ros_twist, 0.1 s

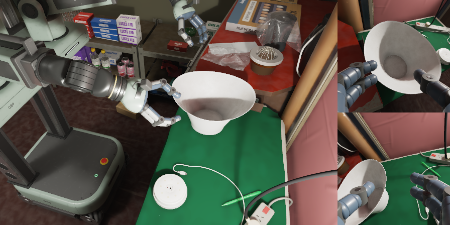R 677 -149 312, 80 34 -50, 16 -92 -37, 52, tips 0 -38 146, 12 32 147, -12 32 147. L 663 217 312, 59 -44 -68, -48 -86 14, 53, tips 0 38 146, 12 -32 147, -12 -32 147. Camera 793 -595 769, -20 67 -72, 96 28 0

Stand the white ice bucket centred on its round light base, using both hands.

right_twist: {linear: {x: 0.002, y: 0.094, z: -0.105}, angular: {x: 0.18, y: 0.29, z: -0.04}}
right_gripper: {position: 0.045}
right_thumb: {thumb_x: 0.000, thumb_y: 0.020, thumb_z: 0.010}
right_index: {index_x: 0.000, index_y: 0.051, index_z: 0.010}
right_middle: {middle_x: 0.000, middle_y: 0.051, middle_z: 0.010}
left_twist: {linear: {x: 0.014, y: 0.071, z: -0.110}, angular: {x: -0.46, y: 0.27, z: 0.49}}
left_gripper: {position: 0.040}
left_thumb: {thumb_x: 0.000, thumb_y: -0.100, thumb_z: -0.010}
left_index: {index_x: 0.000, index_y: 0.068, index_z: -0.010}
left_middle: {middle_x: 0.000, middle_y: 0.068, middle_z: -0.010}
